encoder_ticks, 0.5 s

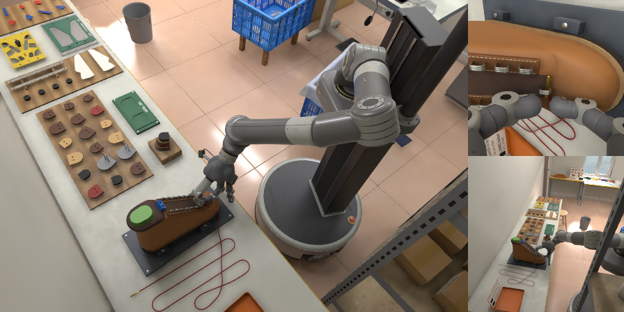R joints -68 69 -62 117 -33 -69 -80, 641 251 94, 49 40 -77, -68 -38 -63, 8, tips 0 -17 157, 30 124 157, 0 14 159, -30 121 160. Torso joints 866. Base. Camera 701 771 1128, -16 -55 -82, -98 21 5
1276,2832,1346,3377,1677,1266,1136,8,0,-17,157,30,124,157,0,14,159,-30,121,160,866,0,0,2048

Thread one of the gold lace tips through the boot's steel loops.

1200,2882,1282,3398,1672,1271,1048,10,0,-17,158,30,124,157,0,15,161,-30,125,156,866,0,0,2048
